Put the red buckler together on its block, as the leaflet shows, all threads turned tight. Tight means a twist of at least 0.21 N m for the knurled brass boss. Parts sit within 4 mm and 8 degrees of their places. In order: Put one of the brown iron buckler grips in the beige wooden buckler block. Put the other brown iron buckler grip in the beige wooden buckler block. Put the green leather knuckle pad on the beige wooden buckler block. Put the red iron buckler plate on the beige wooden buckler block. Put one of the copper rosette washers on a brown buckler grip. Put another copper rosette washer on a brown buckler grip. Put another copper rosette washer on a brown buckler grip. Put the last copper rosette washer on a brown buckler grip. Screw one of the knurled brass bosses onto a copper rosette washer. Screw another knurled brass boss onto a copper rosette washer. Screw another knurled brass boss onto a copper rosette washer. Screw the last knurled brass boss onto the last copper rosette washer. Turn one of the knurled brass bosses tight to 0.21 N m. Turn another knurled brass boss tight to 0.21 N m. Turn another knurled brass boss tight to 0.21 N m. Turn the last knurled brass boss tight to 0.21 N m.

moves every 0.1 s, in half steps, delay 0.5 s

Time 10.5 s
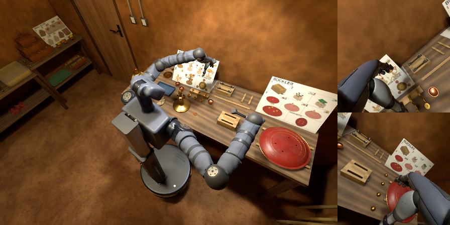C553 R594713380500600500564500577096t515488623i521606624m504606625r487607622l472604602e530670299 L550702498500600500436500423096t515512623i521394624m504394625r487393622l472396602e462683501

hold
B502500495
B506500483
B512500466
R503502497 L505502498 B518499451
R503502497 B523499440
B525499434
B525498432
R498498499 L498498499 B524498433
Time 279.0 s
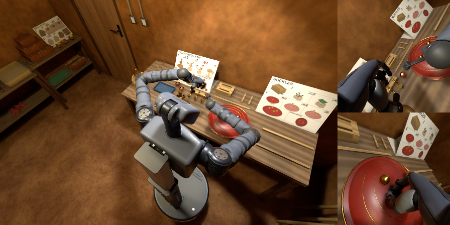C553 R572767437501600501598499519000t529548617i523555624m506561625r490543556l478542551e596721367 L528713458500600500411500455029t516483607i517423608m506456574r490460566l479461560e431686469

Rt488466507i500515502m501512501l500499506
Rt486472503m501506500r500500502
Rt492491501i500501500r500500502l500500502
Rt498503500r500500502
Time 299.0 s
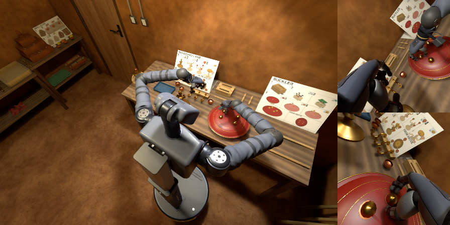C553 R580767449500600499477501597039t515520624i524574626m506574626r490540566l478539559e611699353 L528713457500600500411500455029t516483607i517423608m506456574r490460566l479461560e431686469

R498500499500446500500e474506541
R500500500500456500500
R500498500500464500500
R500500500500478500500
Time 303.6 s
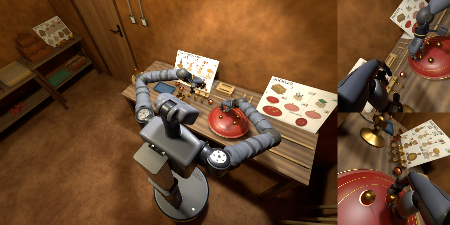C553 R580767449500600500450500587020t510528624i524561625m506565626r490543556l478542551e611701354 L528713457500600500411500455029t516483607i517423608m506456574r490460566l479461560e431686469

R512500492498536499500t490507498i499489496m500485494
R511500490500526500500
Rt492508497i499488496m500485494 L503498495
R513502491499506497500t492502500i499492497m499488495r500500501l500500501
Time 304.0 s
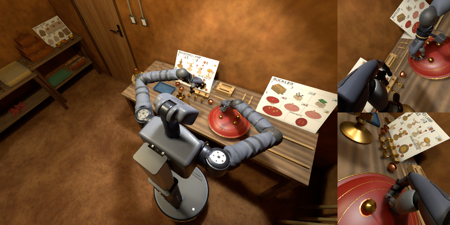C553 R579767450500600500473500596000t529550616i522556624m505561625r490543556l478542551e611698354 L527713457500600500411500455029t516483607i517423608m506456574r490460566l479461560e431686469

Rt489487505i500504500m499500498r500497503l500499503
Rt490473507i501515501m500511500r500498506l501498507
R510504492498500499500t489468507i501517501m500514500r500498509l501498504 L502498496
Rt486463507m500513500
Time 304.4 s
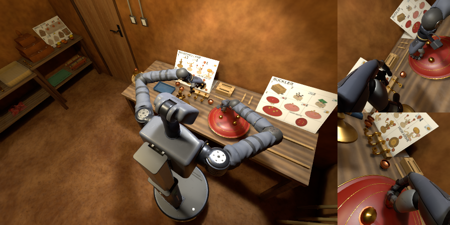C553 R579766451499600500492499600000t528551617i522556624m506560625r490543556l478542551e611697354 L528713458500600500411500455029t516483607i517423608m506456574r490460566l479461560e431686469

Rt485464505m500506500l500500502 L503500499
Rt485479500m500501500
Rt497500500
R497498503t502509500l500500502 L495500502
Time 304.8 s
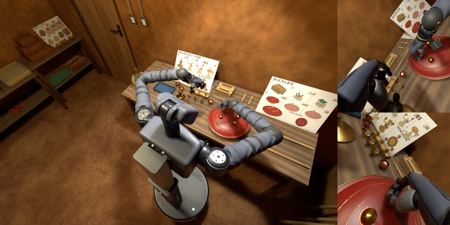C553 R579766450499600501494499600003t528547618i523565625m506565625r490540560l478540555e611697354 L528713457500600500411500455029t516483607i517423608m506456574r490460566l479461560e431686469

Rt504511500
hold
R501500498t501503500 L503500499
hold
